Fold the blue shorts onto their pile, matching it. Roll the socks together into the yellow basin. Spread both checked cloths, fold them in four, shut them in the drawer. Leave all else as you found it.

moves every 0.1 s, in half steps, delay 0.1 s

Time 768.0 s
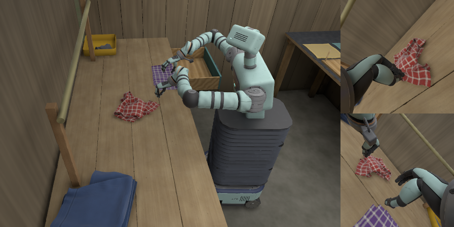C541 R505733624469594487414466463050t513508605i517571605m503571605e586702696 L492747577480598496596520521000t511463602i520459605m502458605e535701510

L497514505501500494500t499527501i502475502m499477502
L494520506502500492500t500522500i500479501m501481500
L493522505502500492500t501513500i499486498m501488499
L494522506502500492500i498494498m502495499
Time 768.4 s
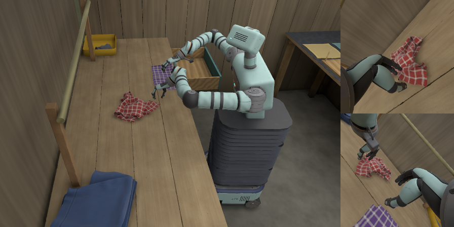C541 R505733624469594487414466463050t513508605i517571605m503571605e586702696 L491751578486599496597515522040t510488604i520435607m502435606e535703512

L493522508502500492500t501501500m501498499
L493522508504500493500t501500500
L494522506504500493500
L495522504502500492500i499500500
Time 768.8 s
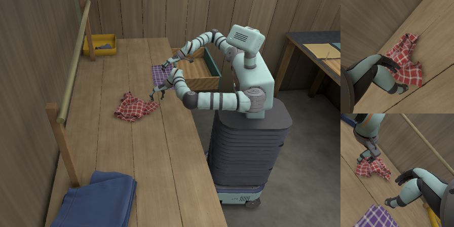C541 R505733624469594487414466463050t513508605i517571605m503571605e586702696 L489756580492600498597508522044t511489604i519433606m503433605e535707514

L495522504501500494500t501499501m501501500
L495522504503500495500
L495522504503502495500
L495524504501500494500i500501499
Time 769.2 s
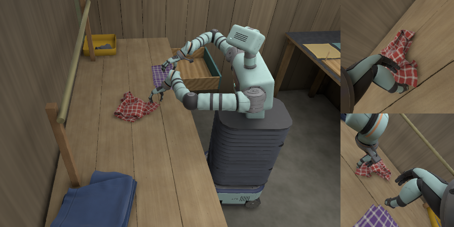C541 R505733624469594487414466463050t513508605i517571605m503571605e586702696 L488761582497600499598503521043t512488605i518433606m504433605e536710516

L496520503
L499514502501500498500
L500512500
L500514500
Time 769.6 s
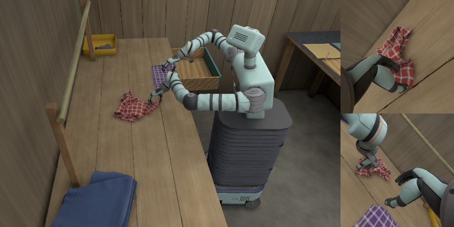C541 R505733624469594487414466463050t513508605i517571605m503571605e586702696 L487765582499600500598501522042t512488605i518434605m504434605e537712517

L501518498
L502518496e501504503
L501516498
L503514499
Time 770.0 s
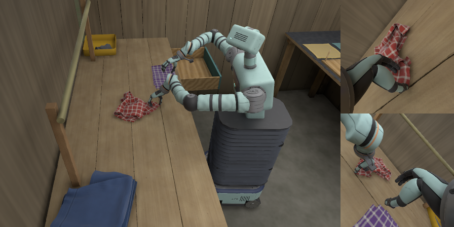C541 R505733624469594487414466463050t513508605i517571605m503571605e586702696 L487769582499600500598501522042t512488605i518434605m504434605e537713518

L503512499
L503512499
hold
Li499499501
Lt500498500i500501501m500502501
